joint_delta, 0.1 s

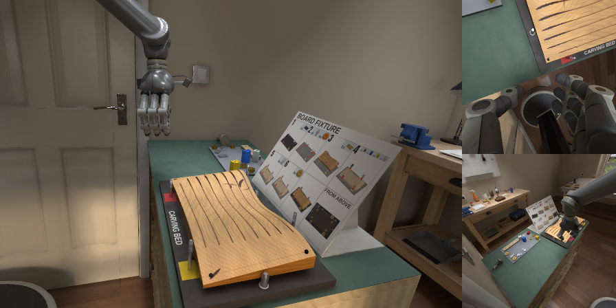R joints 8 37 -6 89 -24 59 99, 657 -177 190, 2 -18 -98, -53 -83 14, 58, tips 0 -42 176, 30 40 178, 0 39 178, -30 40 178. Torso joints 855. Base. Camera 419 -1029 407, 48 82 -32, 87 -48 9

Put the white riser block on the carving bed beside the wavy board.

R501497518483502555555501t500500500i500500500m500500500r500500500 T499 B500500500
